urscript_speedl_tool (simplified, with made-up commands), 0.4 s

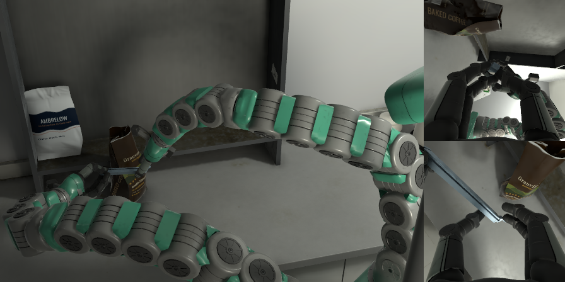R -206 1074 1394, -44 85 29, 33 -15 93, 30, tips 0 -25 146, 12 21 146, -12 23 147. L -304 1047 1330, 55 14 82, 8 -99 12, 0, tips 0 9 144, 12 -13 147, -12 1 143. Camera 1312, -1 58 82, 100 1 0

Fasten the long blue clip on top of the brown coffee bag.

right: speedl(in_tool([-0.005, 0.001, -0.001, 0.00, -0.01, 0.21]), a=5)
right: rq_move(224)
right: set_thumb([0.000, 0.011, -0.004])
right: set_index([0.000, -0.009, -0.002])
right: set_middle([0.000, -0.008, -0.002])
left: speedl(in_tool([0.000, 0.000, 0.000, 0.00, 0.00, 0.00]), a=5)
left: rq_move(255)
left: set_thumb([0.000, 0.000, 0.000])
left: set_index([0.000, 0.000, 0.000])
left: set_middle([0.000, 0.000, 0.000])
